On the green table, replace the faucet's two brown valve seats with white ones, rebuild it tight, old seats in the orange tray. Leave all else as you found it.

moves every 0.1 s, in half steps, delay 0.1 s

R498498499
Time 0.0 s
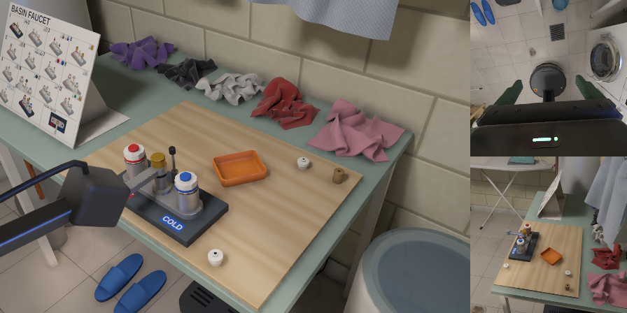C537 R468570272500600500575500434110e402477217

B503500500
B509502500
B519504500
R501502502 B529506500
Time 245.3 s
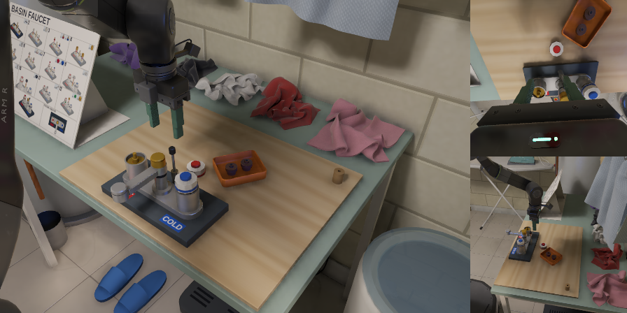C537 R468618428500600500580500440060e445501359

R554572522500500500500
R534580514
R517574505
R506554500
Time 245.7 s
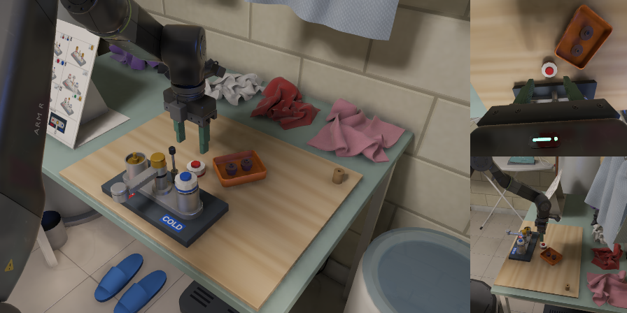C537 R476634431500600499580500440060e450512369

R502534499
R501516498
R501506498
hold
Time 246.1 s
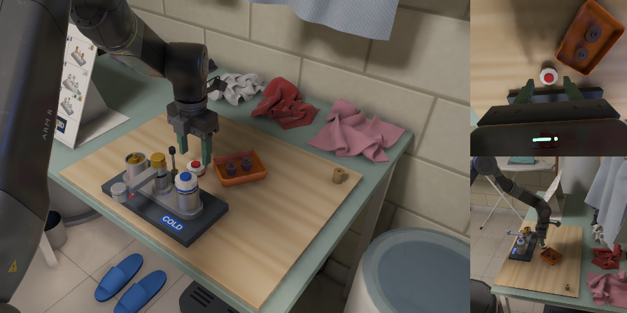C537 R477640431500600500580500440060e451515371

hold
hold
R499510498
R499522498
R501534498
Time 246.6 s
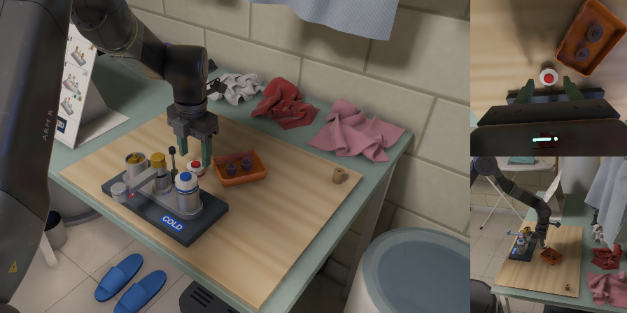C537 R476642431500600500580500440060e451517372

R501536498
R501530498
R501520498
hold
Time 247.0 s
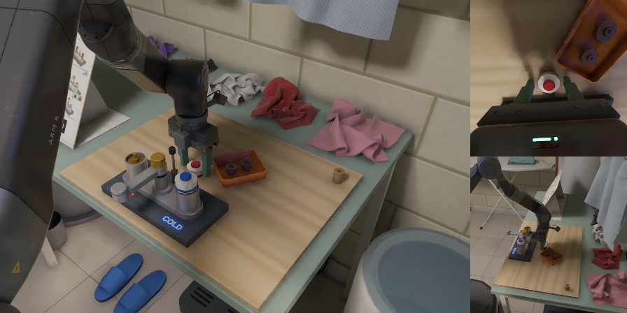C537 R477649431500600500580500440060e451521375

hold
R501498498500502500468
hold
hold
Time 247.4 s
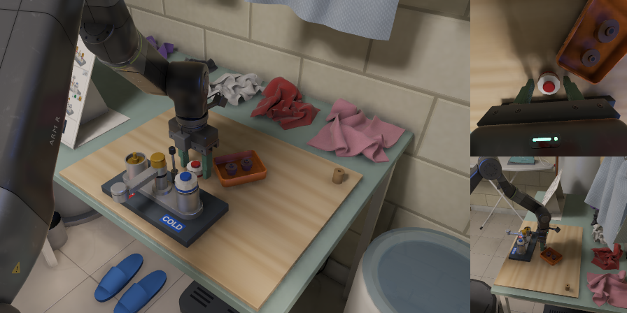C537 R477649431500600500579500439060e452521376

hold
hold
hold
hold
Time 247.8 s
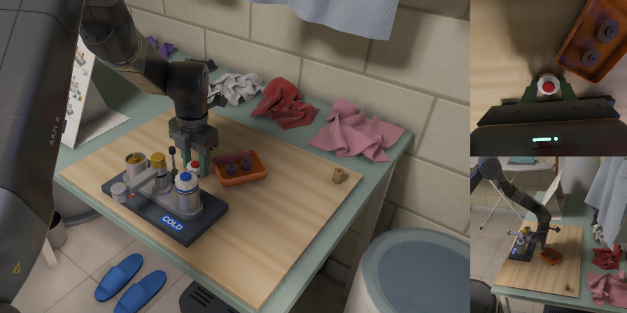C537 R477649431500600500579500439043e452521376

hold
R501486498
R499468498
R499438498
R495414496
R486400490
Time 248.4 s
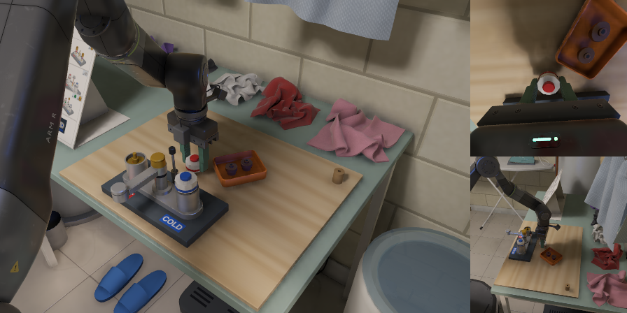C537 R476640431500600500579500439043e450513370

R475398487
R454410479
R434430469
R415460461
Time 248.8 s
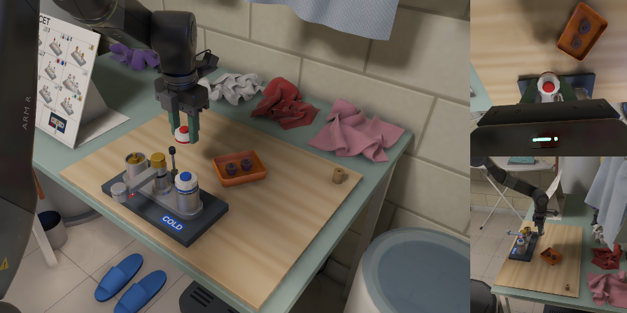C537 R469620428500600500579500439043e444501359

R410486460
R419502462
R436510469
R458514480
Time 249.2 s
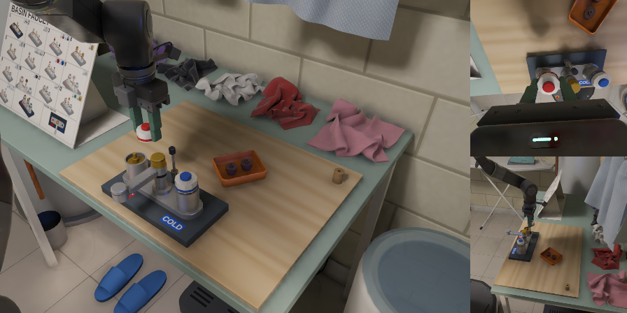C537 R451617420500600500579500439043e435496353

R478514490
hold
R501502498
hold
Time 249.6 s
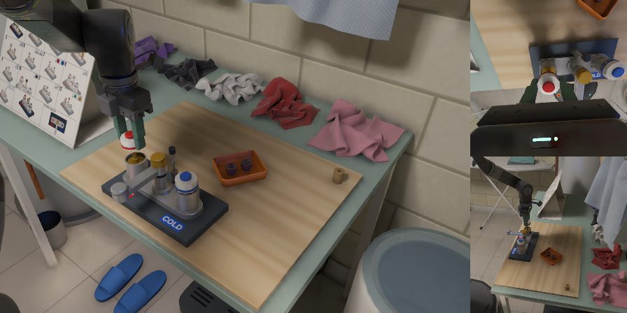C537 R446619418500600500579500439043e434496353

hold
R501508498
R501516496
R503522497
R502520499
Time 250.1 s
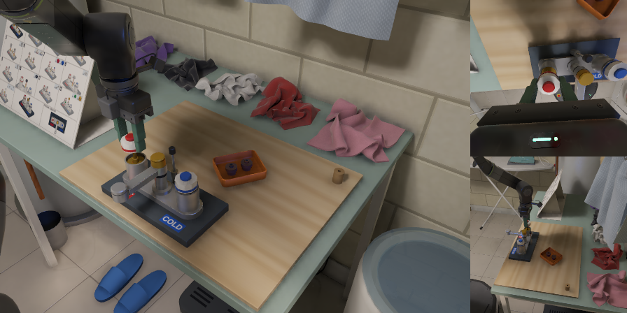C537 R446622418500600500579500439043e434497355

R500516500
R501512498
hold
R501502498
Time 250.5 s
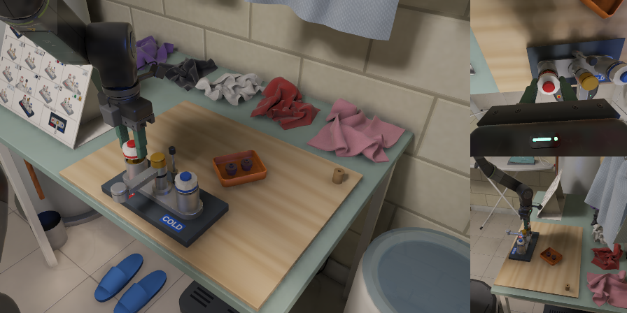C537 R446626418500600500579500439043e434499356

hold
hold
R501502498
R501508498
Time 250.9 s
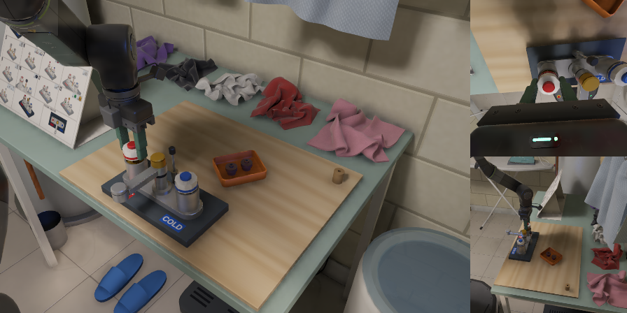C537 R446626418500600500579500439043e434499357

R501510498
R501510498
R501510498
R501514498
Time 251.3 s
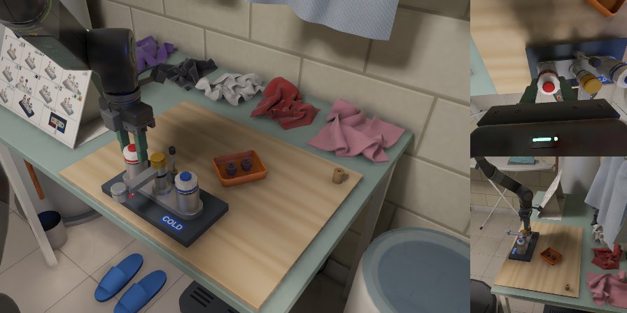C537 R446628418500600500579500439043e434500358

R501518498
R501522498
R501522498
hold
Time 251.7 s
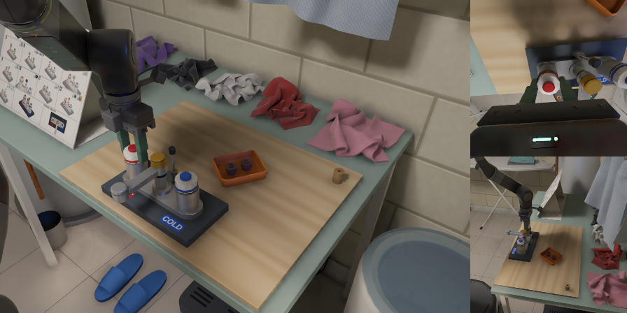C537 R446628418500600500580500439043e434500358

hold
R501514498
R501506498
R501500498
R501496498
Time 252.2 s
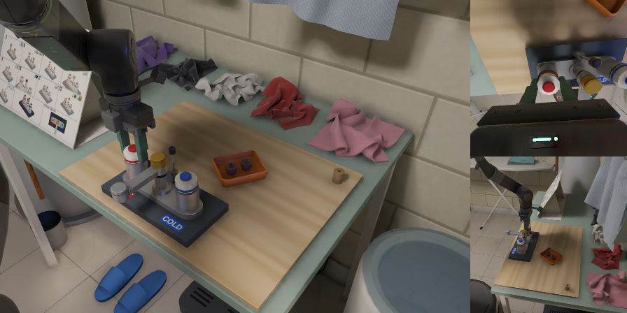C537 R446628418500600500580500439043e434500358

R501494498
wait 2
R501498498
hold
R501498498500500500500
hold
R501498498500500500510
hold
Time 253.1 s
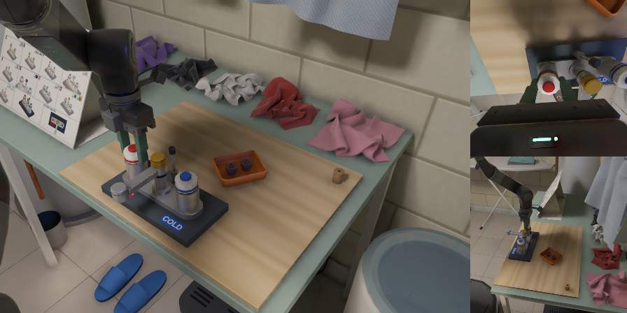C537 R446628418500600500579500439043e434500358

hold
hold
hold
hold
R501494498
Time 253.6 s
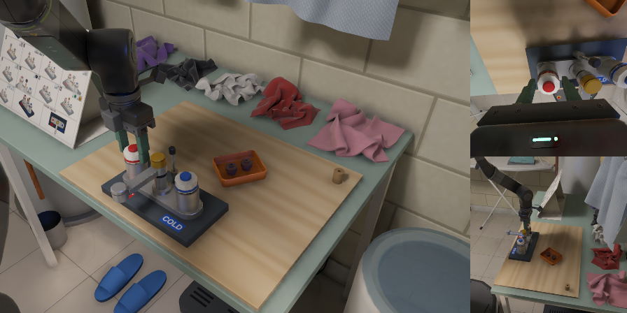C537 R446628418500600500580500439053e434500358

R501478498
R501456498
R499428498
R491412487500500500540
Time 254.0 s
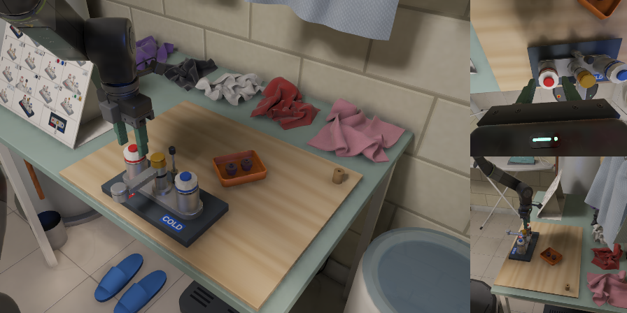C537 R446618418500600500579500439053e434495352

R476410466500500500540
R464424450500500500540
R462446445499498502540
R466468451499500502523
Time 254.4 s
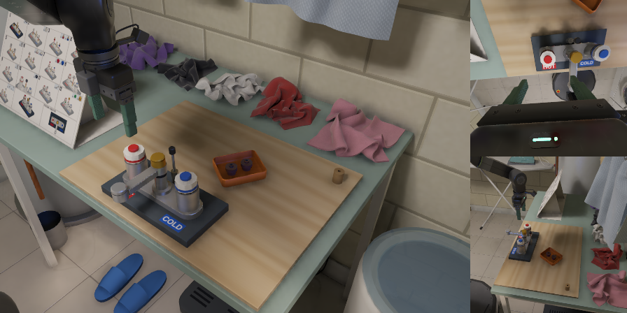C537 R439602409500600500580500440093e432486337

R474482466
R485490479498500499500
hold
hold
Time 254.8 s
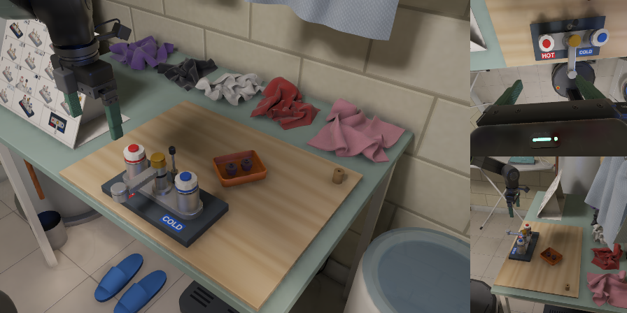C537 R436600404500600500580500440110e431483332

hold
hold
hold
hold
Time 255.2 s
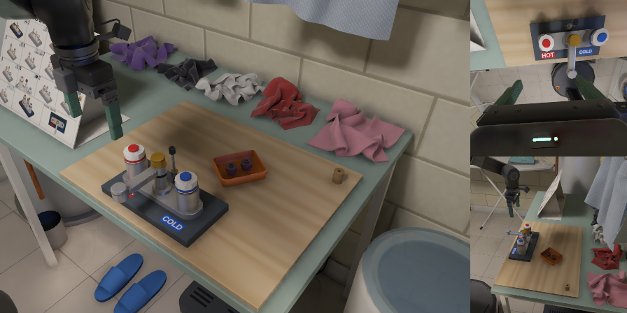C537 R436600404500600500580500440110e431484332

hold
hold
hold
hold
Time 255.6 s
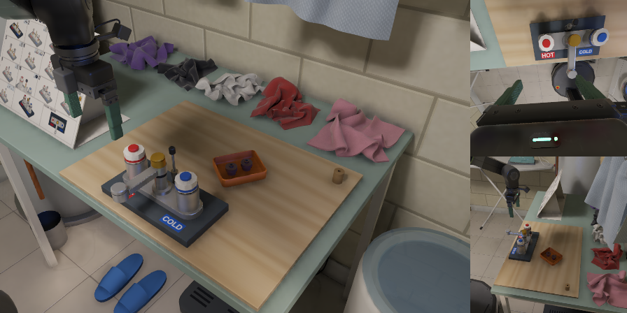C537 R436600404500600500580500440110e431484332

done
